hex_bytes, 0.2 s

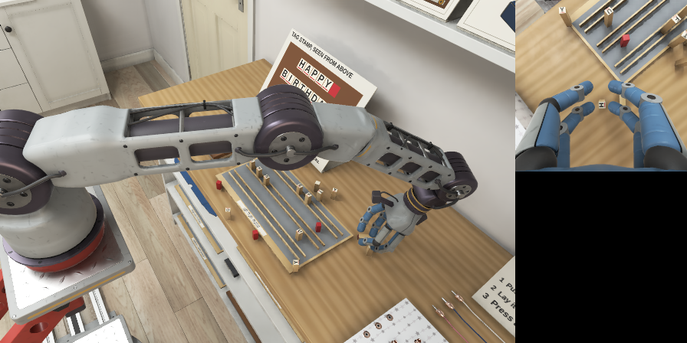R 282 760 523, -43 90 4, 11 1 99, 21, tips 18 -19 146, 18 18 146, -18 18 147, -18 -18 147. Base. Camera 834, 1 72 70, 100 -1 0

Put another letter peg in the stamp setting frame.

79180F8AD800800800D55800800800800800800800800800800800800800800800
